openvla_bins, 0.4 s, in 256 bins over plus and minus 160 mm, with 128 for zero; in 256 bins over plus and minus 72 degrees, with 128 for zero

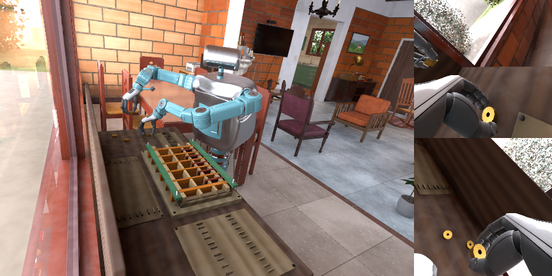R -453 -155 1343, -13 91 40, -67 22 -71, 23, tips 16 26 124, 23 64 125, 7 63 125. L -367 -31 1413, -13 91 40, 99 14 2, 35, tips 15 -23 125, 24 -72 125, 7 -72 125. Base. Camera 586, 13 -91 -40

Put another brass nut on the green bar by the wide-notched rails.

128 128 128 128 128 128 21 128 128 128 128 128 128 128 128 128 128 132 130 128 128 128 54 128 125 128 128 132 128 128 132 128 128 128 128
